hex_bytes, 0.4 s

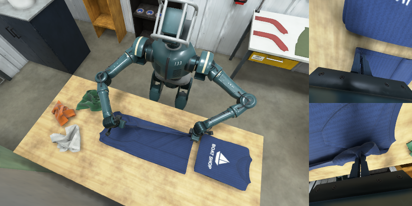R -258 1020 389, 13 93 36, -94 -1 35, 5. L 248 1088 297, -1 100 0, -36 0 -93, 5. Base. Camera 1936, -2 88 47, 100 3 0

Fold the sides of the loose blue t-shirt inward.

9B180588B7EA7F1808F26809850843800800800FFF800800800
